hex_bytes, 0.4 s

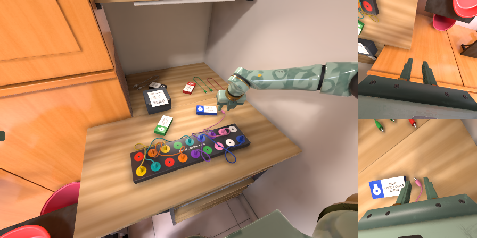R 223 449 498, 2 94 35, 100 -1 -2, 33. L -376 216 152, -17 87 47, -94 0 -34, 26. Base. Head -20 47. Camera 482, 0 73 68, 100 0 0

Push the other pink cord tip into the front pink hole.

7B57FE8BE7F47F9819B2C800800800800800800C43800800800800800
